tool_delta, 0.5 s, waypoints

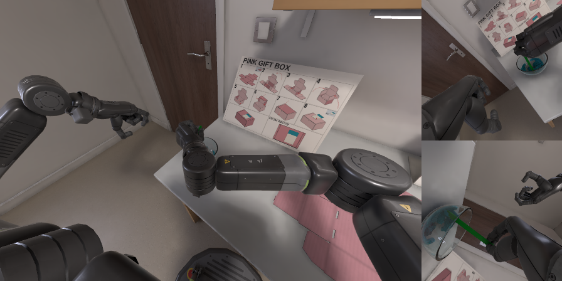R -61 330 363, 38 29 88, -92 0 40, 0, tips 14 40 123, 22 51 125, 7 50 125, -10 43 56, -22 42 51. L -272 316 359, 5 100 7, -62 8 -78, 22, tips 16 -21 107, 16 -73 108, 6 -44 74, -10 -40 66, -22 -39 59. Base. Head 24 38. Camera 1269, -4 73 69, 100 6 0

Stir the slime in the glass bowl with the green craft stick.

R501463498500500500501t502526487i498487495m498486491r500500500l501499501 L500500500500500500499i500500500m500500500r500500499l500500500 B500500500 E500500
